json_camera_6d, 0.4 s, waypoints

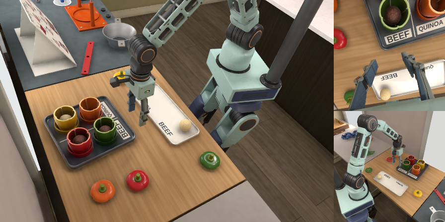R -108 10 996, -13 67 73, -55 -66 51, 68. Base. Camera 872, 12 -67 -73
{"arm": {"position": [-0.108, 0.010, 0.996], "rotation": [-0.823, 0.334, -0.459, -0.552, -0.660, 0.510], "gripper": 0.068}, "base": [0.000, 0.000, 0.000]}

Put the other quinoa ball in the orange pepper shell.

{"arm": {"position": [0.044, 0.004, 1.044], "rotation": [-0.783, 0.388, -0.486, -0.610, -0.631, 0.479], "gripper": 0.068}, "base": [0.000, 0.000, 0.000]}
